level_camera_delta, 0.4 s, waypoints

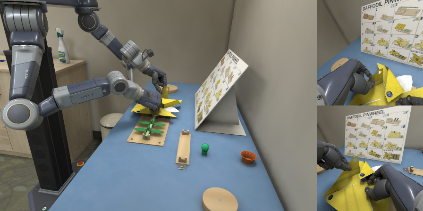R -14 354 828, 6 74 67, 100 -1 -8, 1, tips 15 35 124, 16 58 125, 7 43 74, -9 40 66, -22 39 59. L 24 320 916, 24 93 -28, -76 0 -65, 0, tips 16 -40 123, 17 -54 124, 6 -44 64, -10 -41 57, -22 -41 52. Base. Camera 1182, 1 39 92, 100 -3 0

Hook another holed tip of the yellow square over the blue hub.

R500504500500501501499t496502500i500498500m500500500r500500500l500500499 L498501499505500490500t500494498i501506498m500500500r500498499l500500500 B500500500
